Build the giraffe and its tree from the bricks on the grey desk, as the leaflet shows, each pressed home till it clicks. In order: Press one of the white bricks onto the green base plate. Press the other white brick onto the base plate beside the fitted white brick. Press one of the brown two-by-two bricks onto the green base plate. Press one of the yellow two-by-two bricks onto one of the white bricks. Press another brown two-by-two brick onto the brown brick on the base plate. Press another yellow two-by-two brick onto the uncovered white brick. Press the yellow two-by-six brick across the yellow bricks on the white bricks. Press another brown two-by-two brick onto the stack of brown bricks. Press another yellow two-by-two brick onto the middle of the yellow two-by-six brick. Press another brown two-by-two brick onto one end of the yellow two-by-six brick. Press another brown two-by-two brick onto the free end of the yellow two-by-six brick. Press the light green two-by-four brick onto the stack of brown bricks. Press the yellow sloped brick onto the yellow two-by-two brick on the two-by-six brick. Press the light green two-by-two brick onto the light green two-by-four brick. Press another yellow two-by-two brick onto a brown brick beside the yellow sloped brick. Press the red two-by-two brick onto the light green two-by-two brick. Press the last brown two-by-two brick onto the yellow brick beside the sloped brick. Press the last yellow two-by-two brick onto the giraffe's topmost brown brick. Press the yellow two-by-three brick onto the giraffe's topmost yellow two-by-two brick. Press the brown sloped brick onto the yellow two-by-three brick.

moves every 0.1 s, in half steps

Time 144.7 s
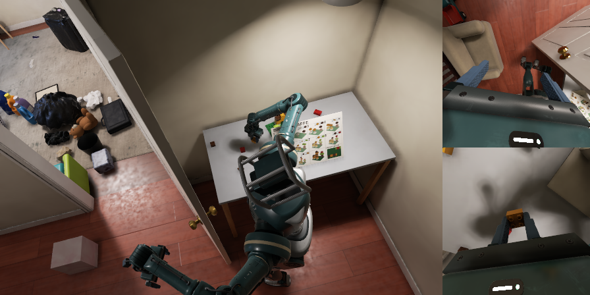C556 R501888520500600500580500440030e560791503 L403789306500600500520500598110e469747272

R566438564498532500500
R571448571500534500500
R573458573500534500500e539488474
R577464576500534500500e532500479
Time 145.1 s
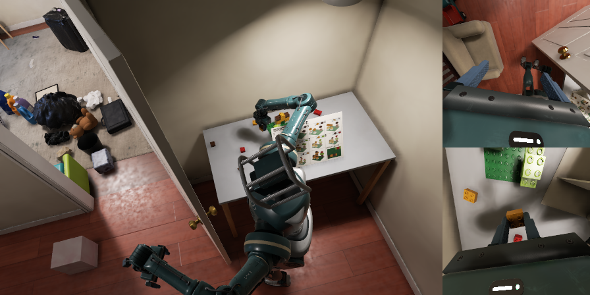C556 R516878535499600499563499422030e570787497 L403789306500600500520500598110e469747272

R578470576500534500500
R578476576500532500500
R578482578500530498500
R577490576500528498500
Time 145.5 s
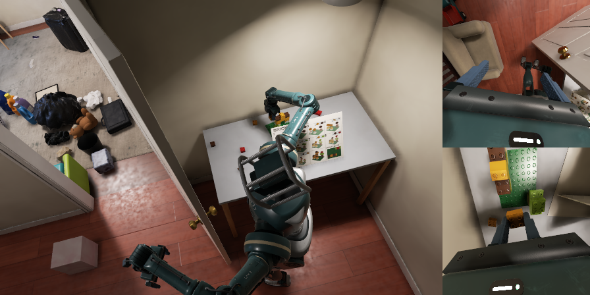C556 R532873551500600498544499410030e573787495 L403789306500600500520500598110e469747272

R564506564500522500500
R549520549500516500500
R528522527
R511518510
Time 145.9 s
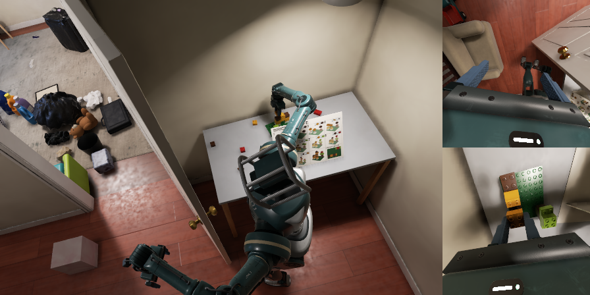C556 R541877560499600498535498406030e570790498 L403789306500600500520500598110e469747272

R500512500
R498506500
R498504500
hold
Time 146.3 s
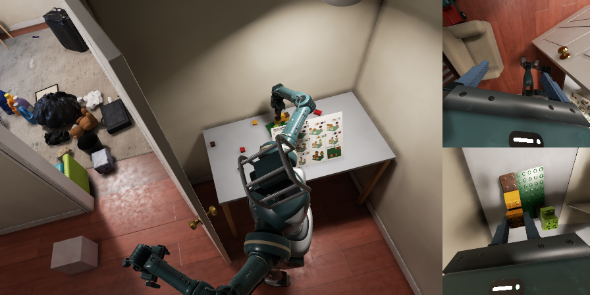C556 R541878560500600498535498406030e569790498 L403789306500600500520500598110e469747272

hold
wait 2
R500506500502502500500
R498514498
R498520498e497510504
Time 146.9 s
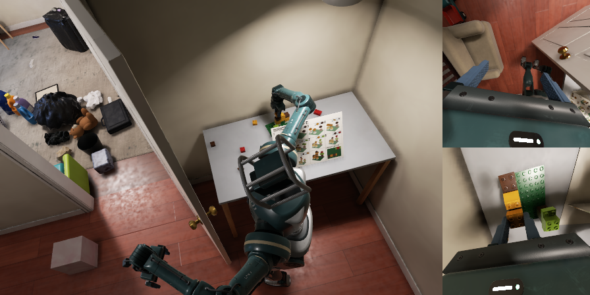C556 R541880559499600499534499406030e569790498 L403789306500600500520500598110e469747272

R498522500e495510503
R502520502e495510503
R502518502
R502512500
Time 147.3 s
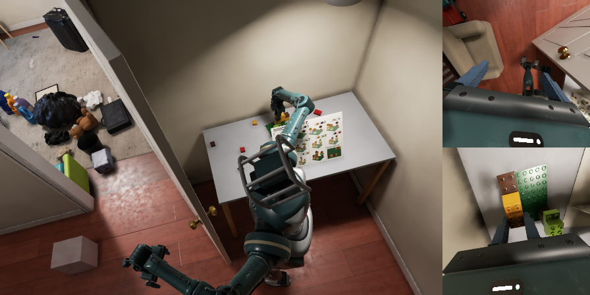C556 R541884559499600499534499406030e568792499 L403789306500600500520500598110e469747272

R502508500
R502506500
R500506500
R500506500
hold
